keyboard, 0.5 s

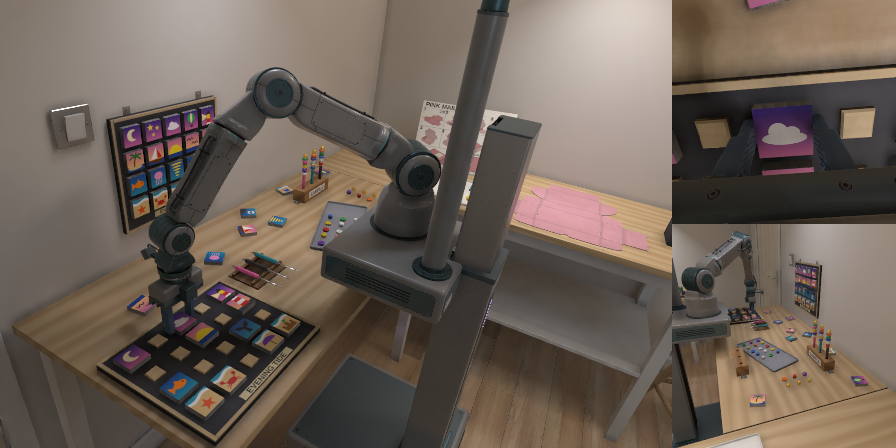R -285 710 783, 0 100 0, 48 0 88, 49. Base. Camera 1536, 5 48 87, 100 -9 0

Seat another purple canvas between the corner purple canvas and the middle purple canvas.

> z15
